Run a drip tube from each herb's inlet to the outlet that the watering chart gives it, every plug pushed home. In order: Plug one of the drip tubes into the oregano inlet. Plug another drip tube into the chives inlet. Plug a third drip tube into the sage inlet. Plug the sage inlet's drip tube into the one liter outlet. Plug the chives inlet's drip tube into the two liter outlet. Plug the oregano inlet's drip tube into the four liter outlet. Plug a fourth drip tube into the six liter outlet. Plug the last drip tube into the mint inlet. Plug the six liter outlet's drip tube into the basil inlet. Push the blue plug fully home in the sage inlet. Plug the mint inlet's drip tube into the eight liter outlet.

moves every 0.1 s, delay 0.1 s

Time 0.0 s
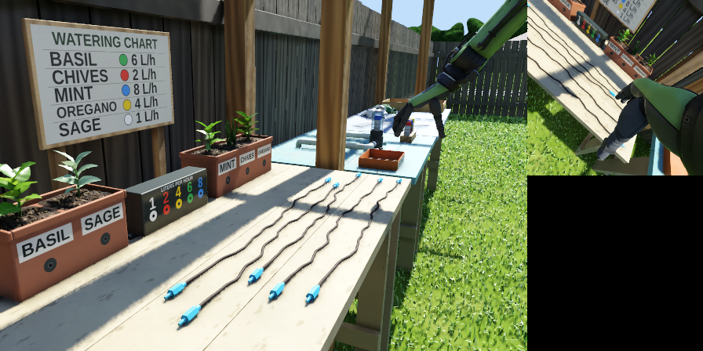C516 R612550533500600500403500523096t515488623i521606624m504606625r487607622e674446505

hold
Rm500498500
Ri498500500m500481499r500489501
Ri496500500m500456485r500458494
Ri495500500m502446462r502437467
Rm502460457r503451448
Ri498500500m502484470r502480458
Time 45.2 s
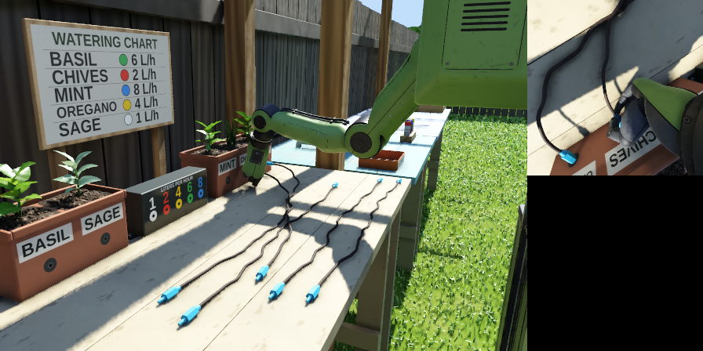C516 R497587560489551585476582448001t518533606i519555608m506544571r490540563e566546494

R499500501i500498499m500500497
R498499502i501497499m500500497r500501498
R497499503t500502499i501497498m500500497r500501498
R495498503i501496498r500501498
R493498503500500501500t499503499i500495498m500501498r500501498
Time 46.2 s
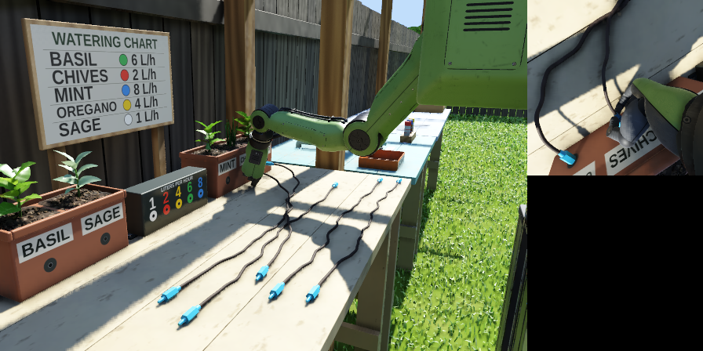C516 R497588560489552585476581447001t519534605i519554606m507545563r490542556e564544495

hold
hold
R490496505
R490496506
hold
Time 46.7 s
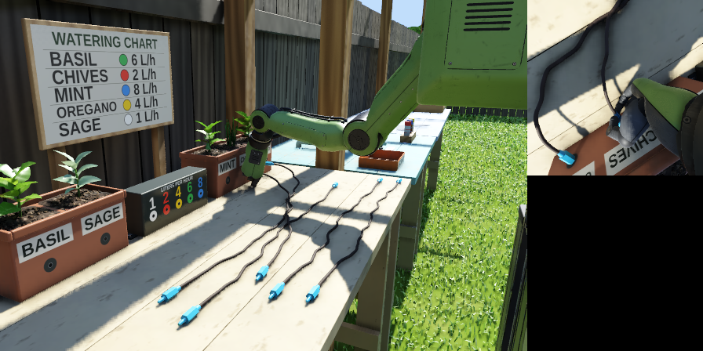C516 R497588560489552585476581447000t520535605i519555606m507545563r489543556e564544495

R489495507
R490495508
R490495509
hold
hold
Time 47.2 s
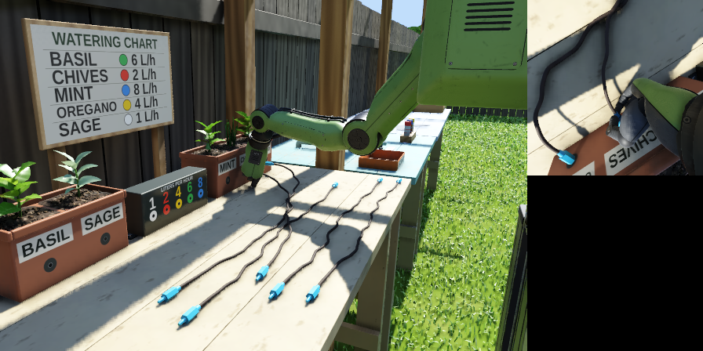C516 R497588560489552585476582447000t520535605i519555606m507545563r489543556e564544495

hold
hold
R490495509
R491494509
R491494509
R494497508501500501500t499504498i501492497
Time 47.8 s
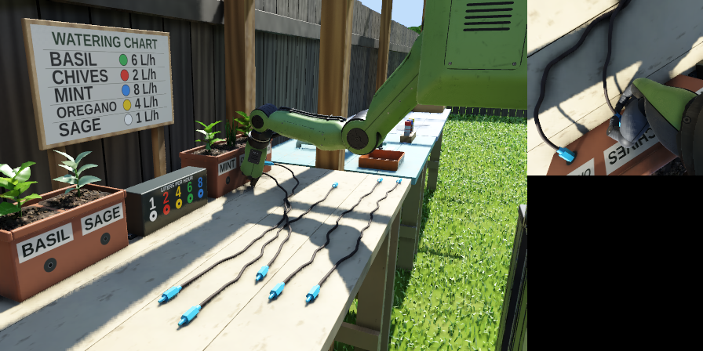C516 R496587561489551585476582448000t519535605i519555606m507545563r489543556e564544496

R494495507
hold
hold
R496498503500500500500i501492498
R499500500t499502499i500494499m500500501r501500501
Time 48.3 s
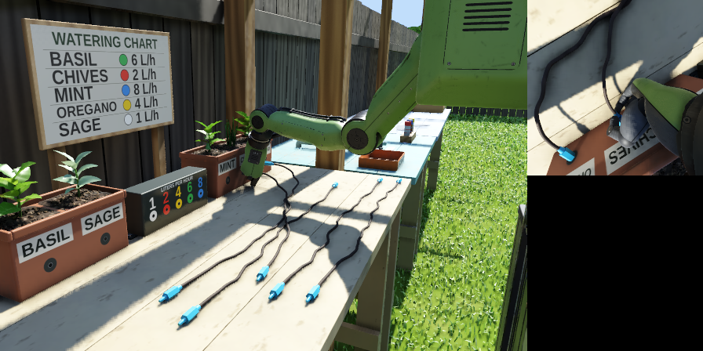C516 R496587561488551585476582448000t519535605i520555606m507545563r489543556e564544496

R499500499t499498501i499502500m500499505r501499505
R499500500500500500500t499493502i498510501m500501507r500498508
Rt499493502i499512500m500499509r500500506
R501500500t499498500i499506500r500499505
R507495495500503502500t499498499i499504500r500499503
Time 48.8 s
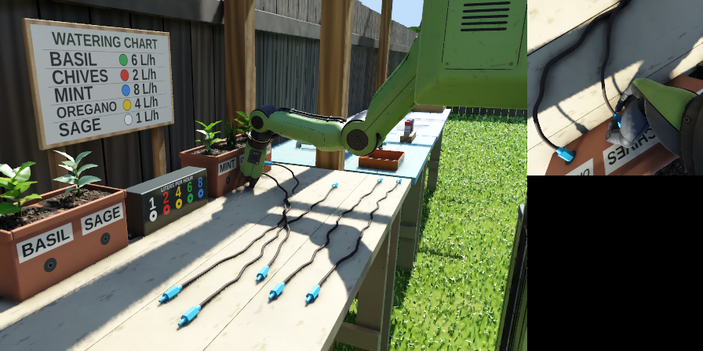C516 R496587561488551585477582448011t518528607i518565608m507544572r490542563e564544495

R515490490500507505500
R521487486500512507500
R524486486500514509500
R524487488500515511500
R523489490500516511500
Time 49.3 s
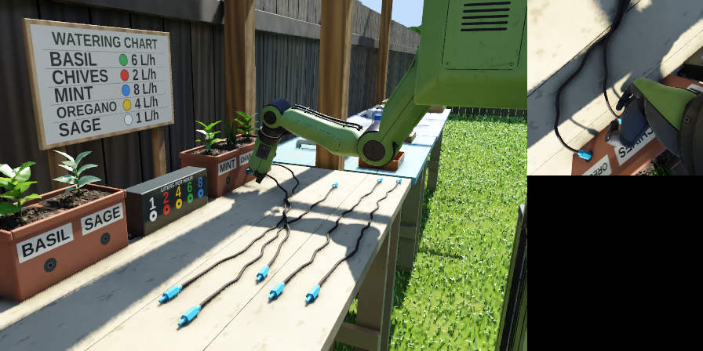C516 R504582556496550587461579453013t517527606i517567608m507543574r490540566e573550493

R523490493499516511500
R523491494499517511500
R522492496499516511500
R522492497499516511500
R522493497499516512500
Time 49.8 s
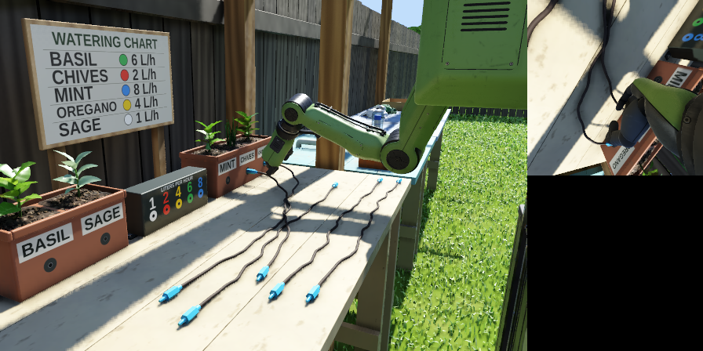C516 R517577551512552585432566469013t517527606i517567608m507543574r490540566e587554492

R522493498499516512500
R522494499499516512500
R523495500499516512500
R523496500499516511500
R523496500499515511500
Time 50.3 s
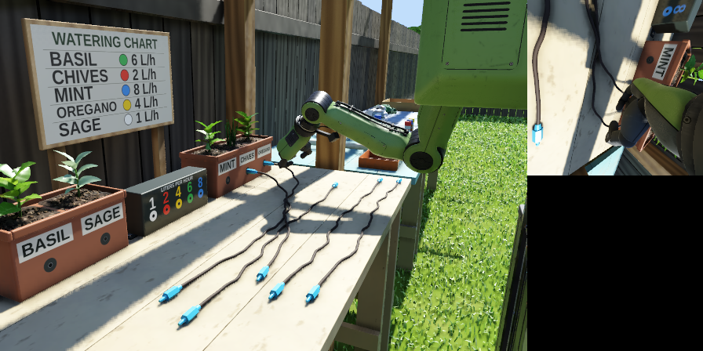C516 R530574550524558578413548491013t517527606i517567608m507543574r490540566e601554494

R524496501499516512500
R525497502499516512500
R525499502498516512500
R526500502498515513500
R527501503498515513500
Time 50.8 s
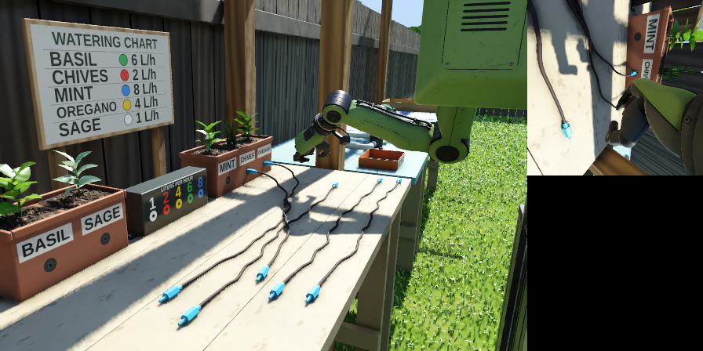C516 R541573550531565569406530514013t517527606i517567608m507543574r490540566e617549499

R528503504498514513500
R528507505497513513500
R526511505496511513500
R519514504495507512500
R512514503495503510500
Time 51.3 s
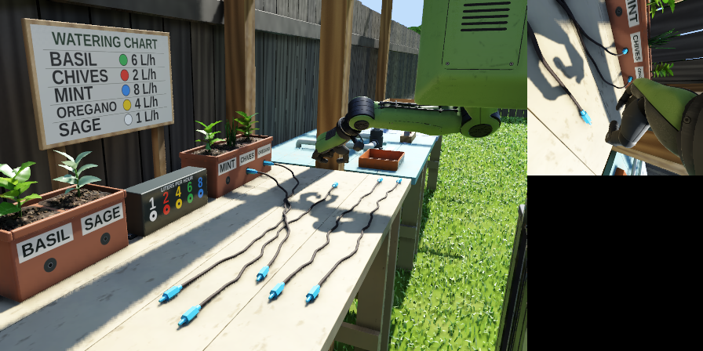C516 R556576552530575559407509536013t517527606i517567608m507543574r490540566e637535508

R505509501497501506500
hold
R500501499
hold
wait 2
R500500501
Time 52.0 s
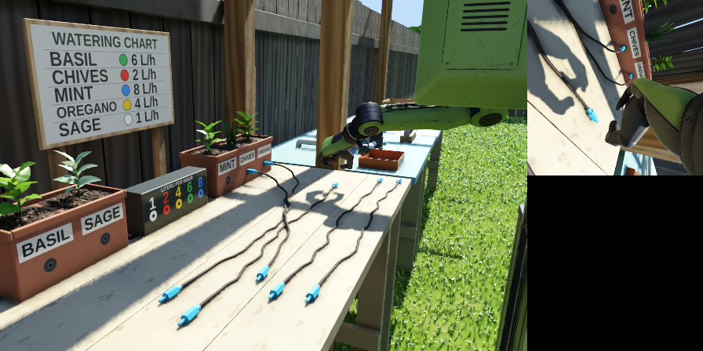C516 R559580552524580555408501538013t517527606i517567608m507543574r490540566e642528510

hold
R500499501
hold
hold
hold
R500513500498500501500
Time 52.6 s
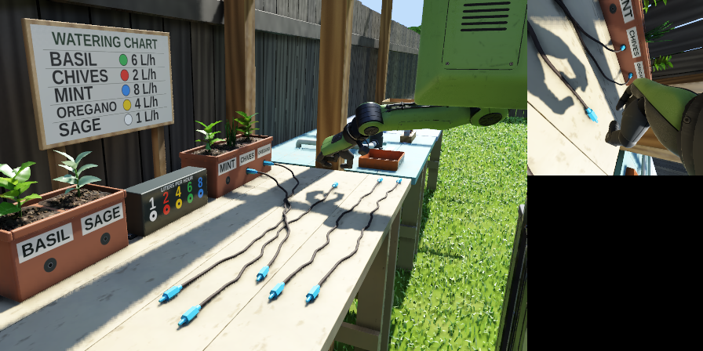C516 R559580553524580555408501538013t517527606i517567608m507543574r490540566e642528511

R500525500496500501500
R499529500496500502500
R499525500497499502500
R500520499498499501500
R500515499498500500500t500503500i500497500
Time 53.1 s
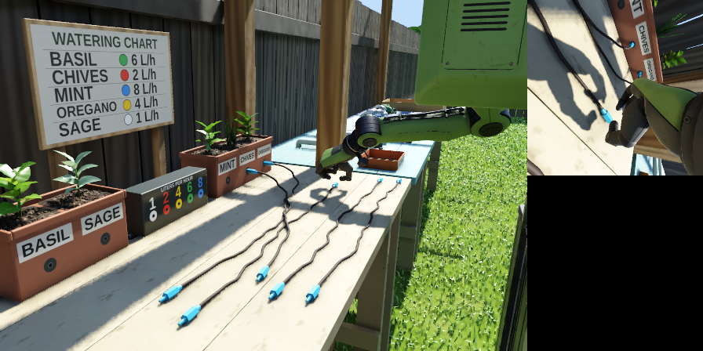C516 R559591553522583551407501538013t517527606i517567608m507543574r490540566e641534505

R500510500t501504499i501496499r500500499
R500506500t500502500i500498500r500500501
R500503500t501504498i501496498m500500499r500500499
Rt501509496i502491496m500500497r500500497
R501502500500500500500t501511495i502489495m500500497
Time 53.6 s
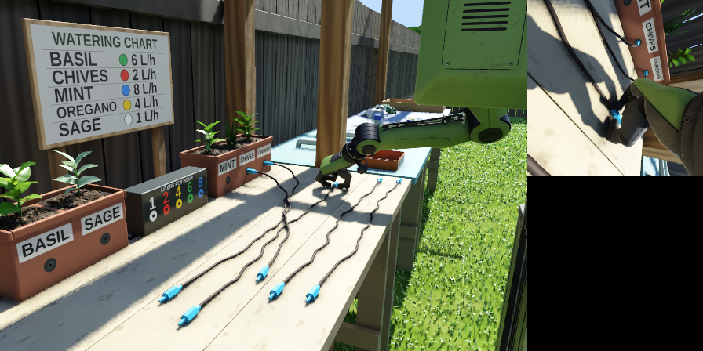C516 R558596553521584549407501538008t518531606i518564607m507543574r490540566e640537502

Rt501510496i502490496m500500497r500500497
Rt502517492i503484492m500500497r500500497
R501500500t503519489i504482489m500500497
R498494499502499496500t503521488i504479488m500500497r500501497
R493486498504498492500t503521486m500500497r500501497
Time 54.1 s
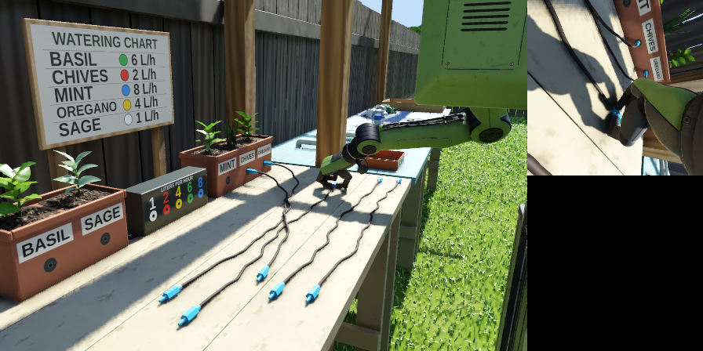C516 R558596552521585549407501537001t518536605i519560606m507543569r490540561e640537502

R487479494505495489500t501520487i504481489m500500497
R483475491505493487500t500517489i503485491m500500497r500501497
R479476489505490486500t499512492i502488494m500500497
R476480489504488485500t498509494i501491496m500501498r500501498
R475485488502486486500i502491496r500501499
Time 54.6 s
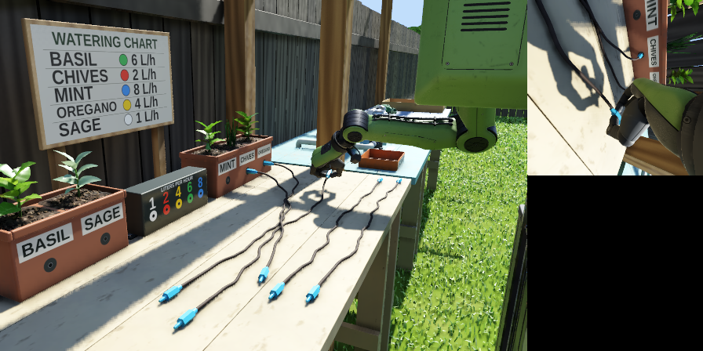C516 R552585549531575558406517528000t520536606i518559606m507543564r490542556e631544500

R474488487501486487500m500502499
R474490487500485488500
R475492487500484488500
R475494487499484488500t501511494i501490494
R475495487499484489500m500500501
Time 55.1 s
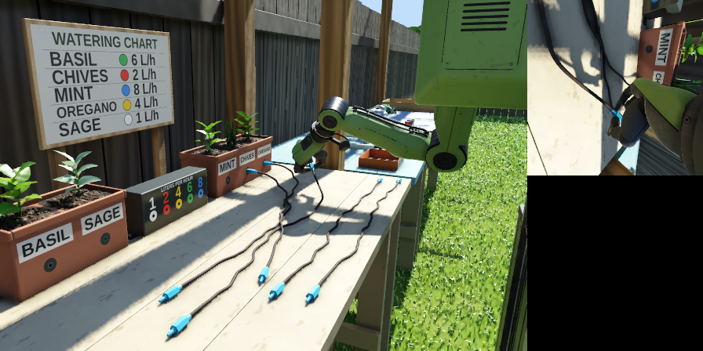C516 R539579543531566568408539503002t517535605i519559607m507546562r490543555e612554493

R475496487498484490500t502510495i502491495
R475498488498484490500t501511494i502490495
R476499488498483490500
R476499488498483490500t502512493i502489494
R476500488497483490500t502515491i503486492
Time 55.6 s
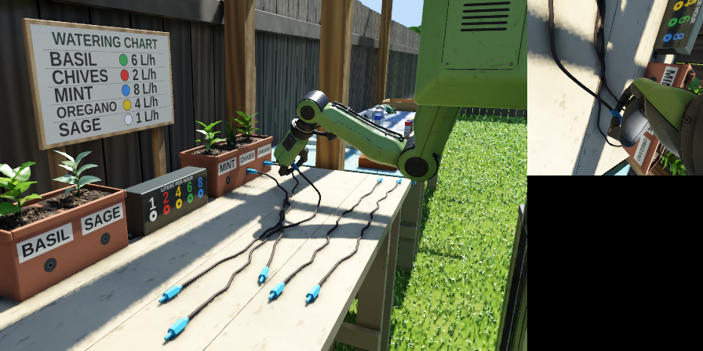C516 R525577537522563574420556476002t517535605i519559607m507546563r490543555e595557486

R476501489497483491500t503517490i503484490
R476502489497483491500t502520488i503482489
R477502489497483491500t503522486i505481487
R476503489497483492500t503523485i505480486
R475505490496483492500t503524484i505478485
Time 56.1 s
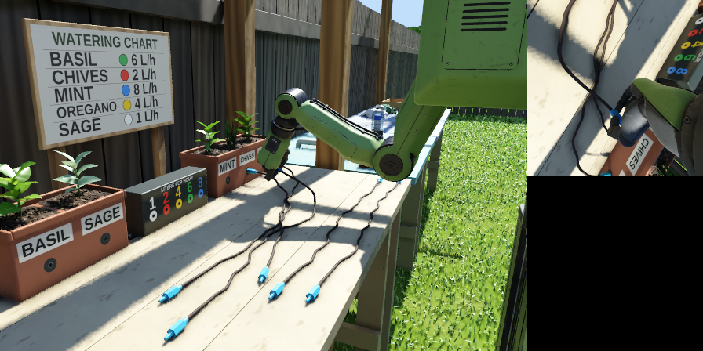C516 R512578532509564576443566451001t518536606i518558607m507546563r490543555e579556482

R474506491496484492500
R475508493496485493500
R477510496497488494500
R480511498497491495500
R488507499498495497500
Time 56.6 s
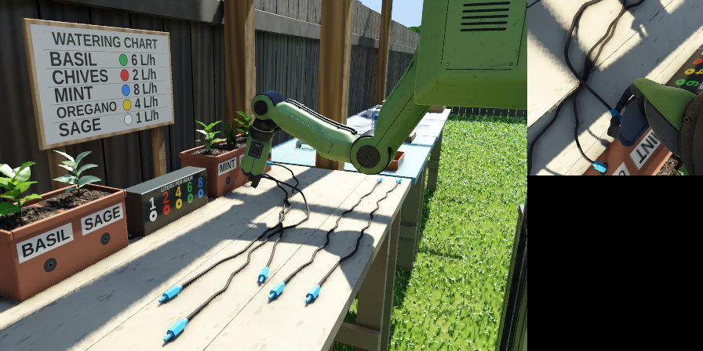C516 R500581528498568573466569436001t518536606i518558607m507546563r490543555e565552480

R495502499499498499500
Rt503522484i505479485
Rt502519488i504482489m500500499
Rt501514491i503486492m500500498r500501499
Rt501511494i502489494
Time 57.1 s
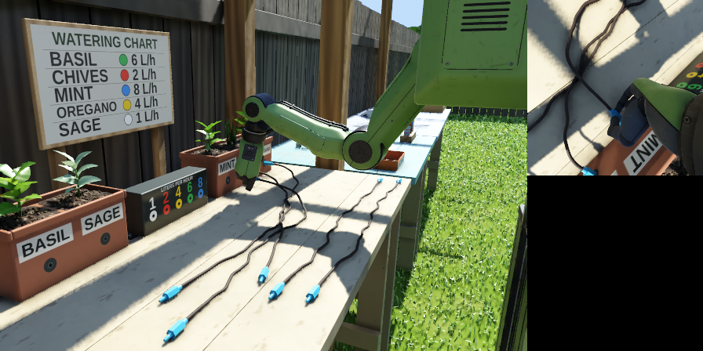C516 R496583528496570571473568432001t518536606i518558607m507546562r490543555e562550481

R496503501
R490507504499500499500m500500501r500500501
R486509506
R485507506499500499500
R487505504t501514491i503487492r500499500
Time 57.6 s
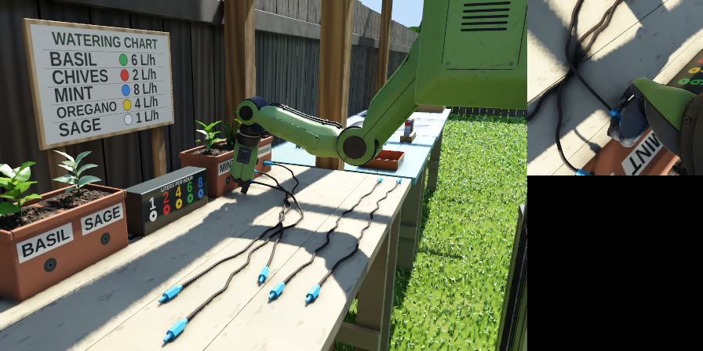C516 R491586530497571571474568431002t518535606i518558607m507546562r490544555e559548482

R489502504499500500500t501512493i502489494
R492500502
R496500501
hold
hold
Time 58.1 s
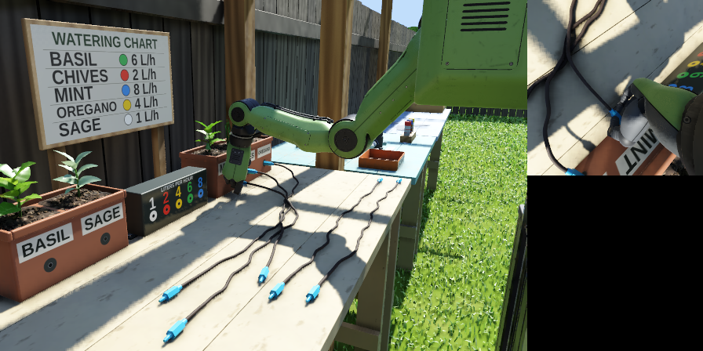C516 R487587531498571570474567431002t518535606i518558607m507546562r490543555e554544484

hold
R497500502500500501500
R493500503501499502500
R492499504
R493500503
R494500502
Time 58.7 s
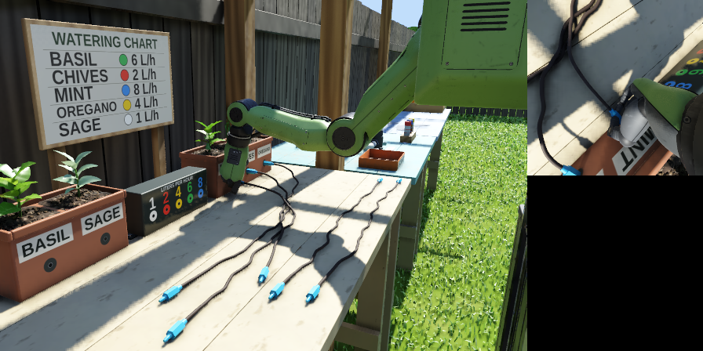C516 R485587533496571571474568431002t518535606i518558607m507546562r490543555e553543484

R495499502
R496499501502497503500
R496499501505494505500t501514492i503487493
R496499501506492506500t500517490i503485491
R496498502506493506500t501519488i504483489
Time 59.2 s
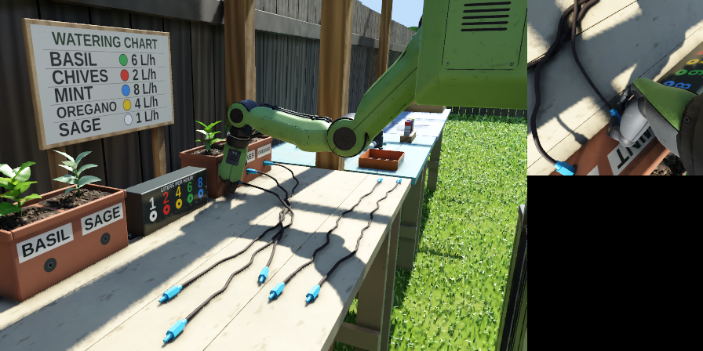C516 R483587533489568573474569432002t519535606i518558607m507546562r490543555e553543484

R495498502504496504500t501521486i504481487
Rt501523484i504479485
Rt501524483i505478484
R497498501
hold
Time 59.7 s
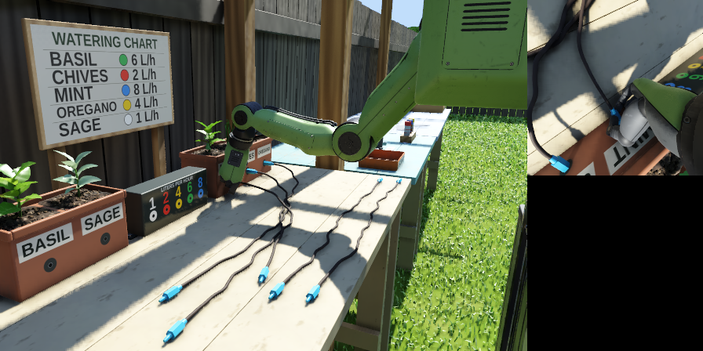C516 R482587534483564575475571434001t520536606i519558607m507546562r490543555e556546483

hold
R498499500t500519488i503482489
R499501500500500500500t500507497i501493497
Rt500499500i500501500
Rt500498500i500502500
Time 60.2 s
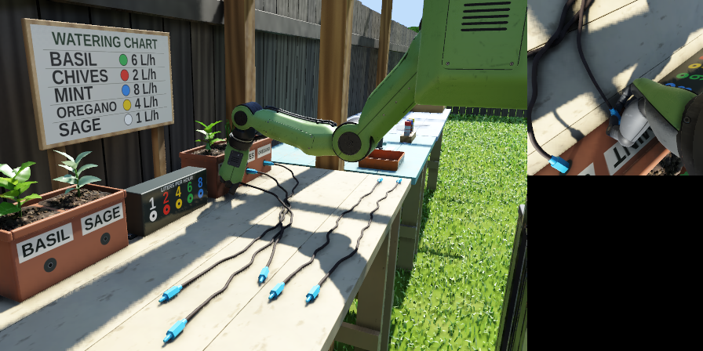C516 R482587534483564575475571434002t520535607i519558607m507546562r490543555e556546483

Rt500497501i500503500
R500501500t499497500i499503500
R504501498500501501500
R507501497500503502500t498506499i500496501m500498512r500497511
R509501497500504502500t498506500i500496501
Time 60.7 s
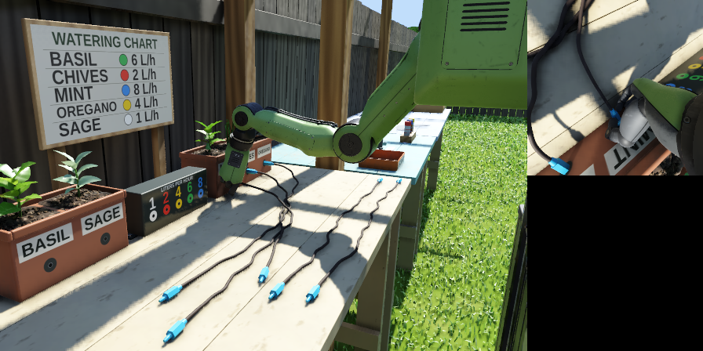C516 R482587533482564575474570434008t520531607i518562607m507546562r490543555e557546482

R509501498500504502500t498500499i500495500
R506501498t500499499i500499499
Rt501502498i501497498m500500499r500501499
R498499501t501506497i501495497m500500497r500500497
R497499502t500502501i500498501m499500501r500500501
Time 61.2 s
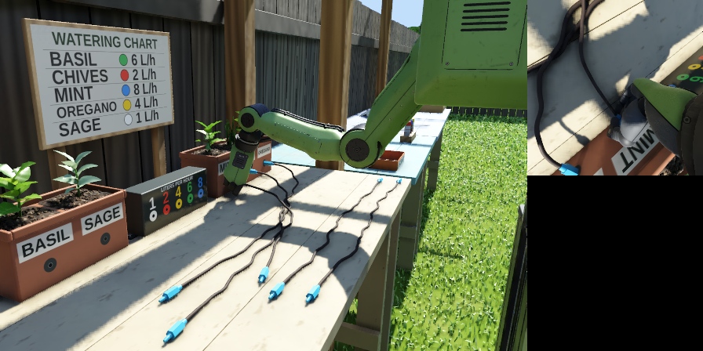C516 R485588532484563576469570435000t518535606i519557607m507543573r490540565e560549481

R497499501t500499501i500500501r500500501
Rt499502499i500498499m500500501r500501500
Rt500506497i501495497m500500497r500500497
Ri501494497r500500497
Rm500500497r500500497
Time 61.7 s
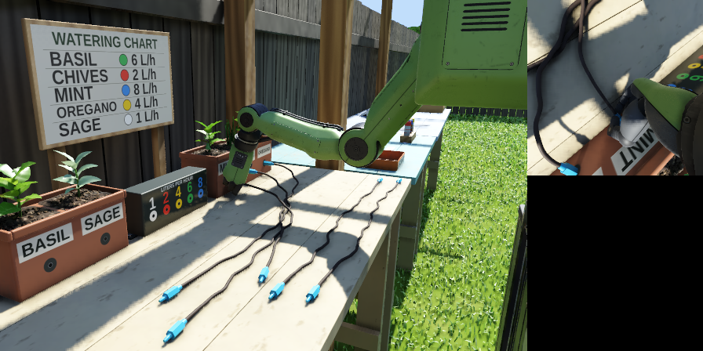C516 R485588533484564576469570435000t518536605i519556607m506543572r490541564e560548481

R498499500t500506498m500500497r500500497
R497499500t500506497m500500497
R495498501m500500497r500501497
R494498502
R492497503m500500497r500501497
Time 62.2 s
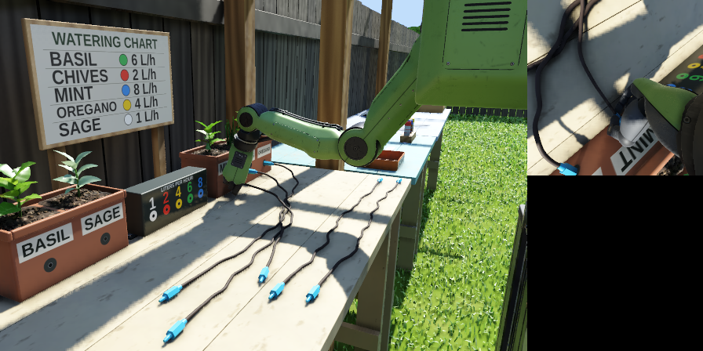C516 R485587533485564575469569435000t519536605i519556607m506543567r490541559e559548481

R491497504
R490496505
R489496506m500501498r500501499
hold
hold
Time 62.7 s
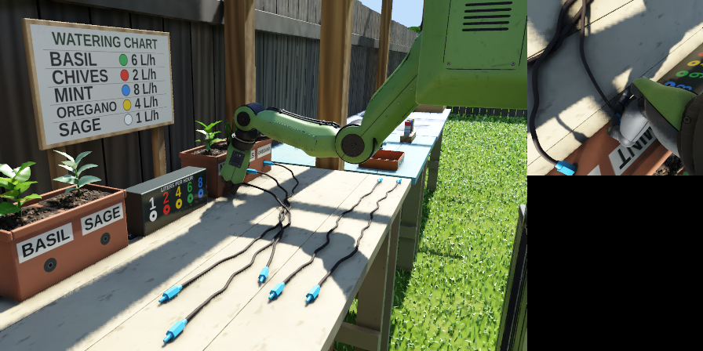C516 R483587534485564575470569435000t519536605i519555606m506544564r490542557e557547482

R496499502m500501499
R499501500500500500500t499504498i500497499m500500501r500500501
R500501500t499498500i499503500m500499505r500499505
Rt499493501i499510501m500500506r500499505
Rt499491503i499511502m500499508r500497507
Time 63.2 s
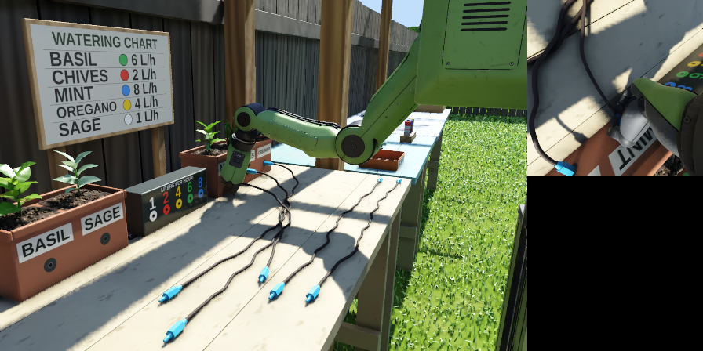C516 R483588533485564575470570435001t518535605i519557606m506544566r490542559e558547482

R503500500500501500500t499495501i499505501m500500506r500498506
R518496500500505500500t499497500i499503500m500500505r500499504
R536492501501510501500
R554489503501515501500t500499500m500500501
R565489505502518500500
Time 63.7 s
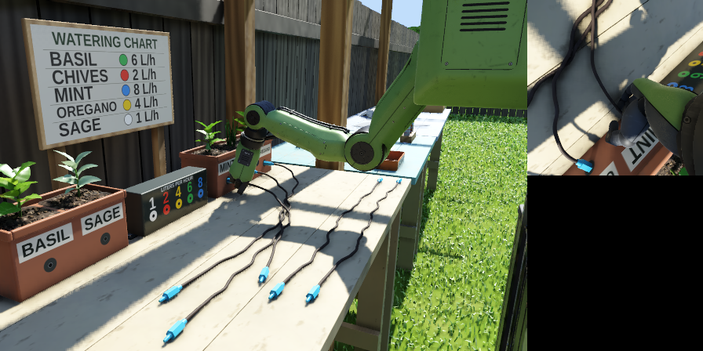C516 R493585533491563577463570438013t517527606i517567608m506544574r490540566e564550482

R569490508503519499500
R571491510504520498500
R573493512505520497500
R575494513506520495500
R578495514507519493500i501496499m499497497
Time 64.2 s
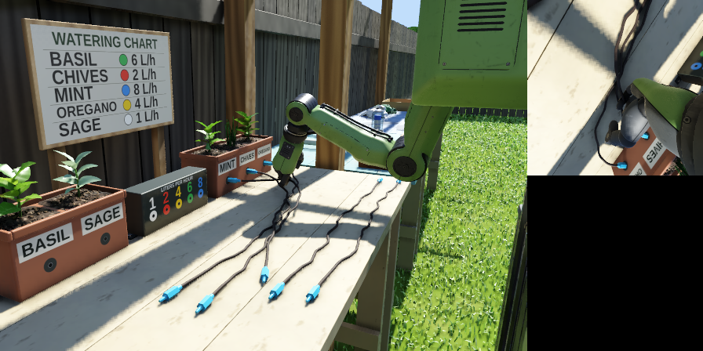C516 R528580538520558579445573460016t517527607i517570608m507546577r490540566e590557486

R581497514507519491500
R577497515509518492500i501494499m499498498
R572497516510518491500
R570498516510518489500
R572498517511517489500
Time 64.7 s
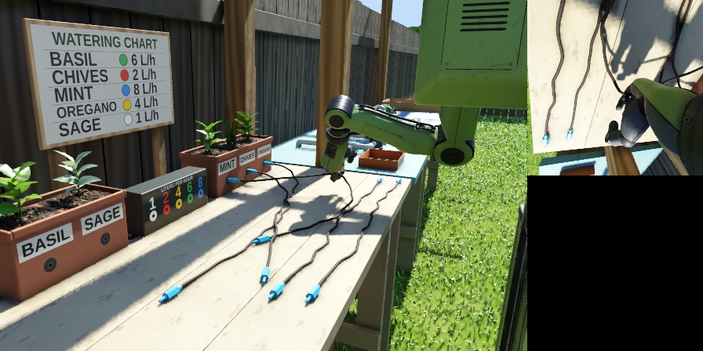C516 R568577545554541574447584492013t517527607i517567608m506542573r490540566e619550497

R575498518512517488500m500501500
R577499520513516487500m500501501
R577500522514514488500
R578500525515512487500
R580499527516511488500
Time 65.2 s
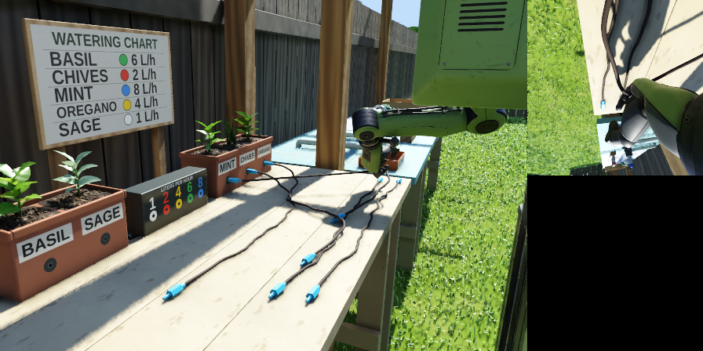C516 R604575554578513561465590526013t517527607i518566607m506543574r490540566e641533507

R582499528516509488500
R584501531515507489500
R586501534515505491500
R585501536514503494500i499500500m500501501
R583502538513501497500i499501500
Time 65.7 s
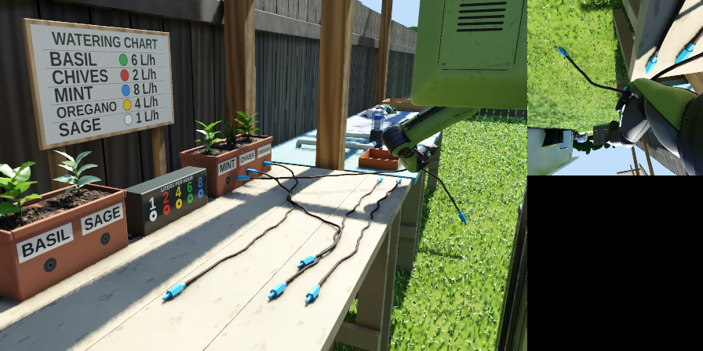C516 R641574567587486547484583554012t517527607i518565607m506543574r490540566e651512515

R568501538511500503500
R560502538510500508500
R557504539509500514500i499500500
R557507538508502520500
R552509533506503523500i499500500
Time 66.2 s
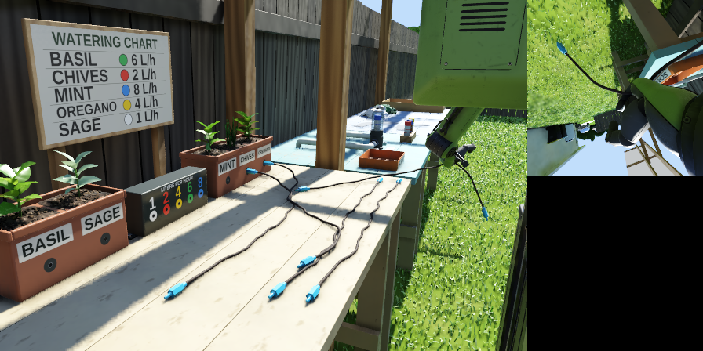C516 R676575587590489543475568569013t517527607i517566608m506544575r490540566e654498519

R545509526504504525500
R538507518503505525500i499500500
R532506513502506525500m501500500
R528505508501507525500
R524504504500507525500
